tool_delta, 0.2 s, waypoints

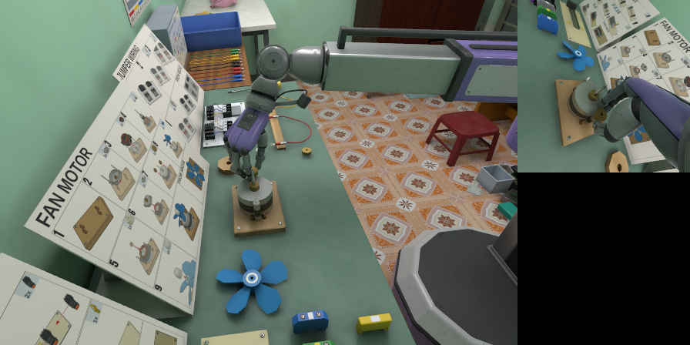R -45 451 537, 0 100 1, -62 1 -78, 23, tips 15 28 122, 24 65 123, 6 67 123, -9 31 78, -18 32 69. Base. Camera 538, -4 65 76, 100 7 0

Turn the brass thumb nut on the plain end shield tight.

R500500500499501477494t500503500i500497500m500497500r500500500l500501501 B499500500
